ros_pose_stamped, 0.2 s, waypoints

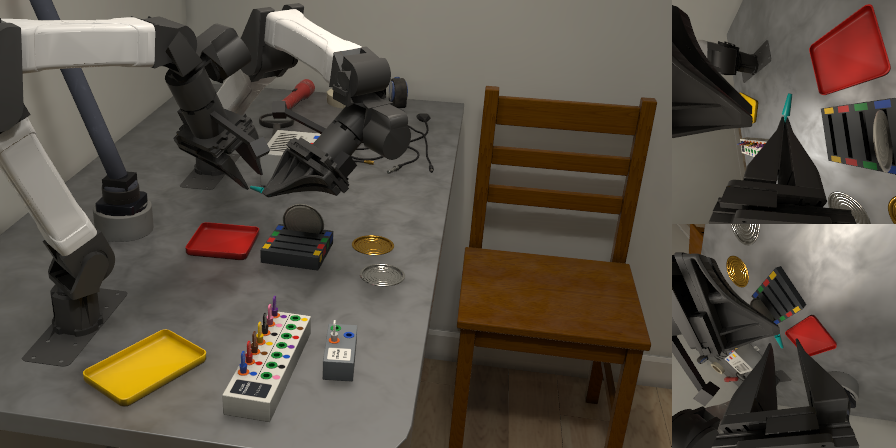R 258 -90 164, 19 43 -88, -47 -75 -47, 30. L 280 -58 130, -54 -54 -65, 34 56 -75, 2. Camera 594 -1229 656, -16 89 -43, 98 18 2
right_pose: {position: {x: 0.2582, y: -0.0896, z: 0.1635}, orientation: {x: -0.935, y: 0.259, z: -0.034, w: 0.239}}
right_gripper: {position: 0.0305}
left_pose: {position: {x: 0.2800, y: -0.0582, z: 0.1298}, orientation: {x: -0.279, y: -0.863, z: 0.374, w: 0.193}}
left_gripper: {position: 0.0019}

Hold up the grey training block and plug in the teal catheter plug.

right_pose: {position: {x: 0.2745, y: -0.1238, z: 0.1647}, orientation: {x: -0.928, y: 0.304, z: -0.023, w: 0.215}}
left_pose: {position: {x: 0.2845, y: -0.0572, z: 0.1347}, orientation: {x: -0.297, y: -0.858, z: 0.383, w: 0.173}}
left_gripper: {position: 0.0000}
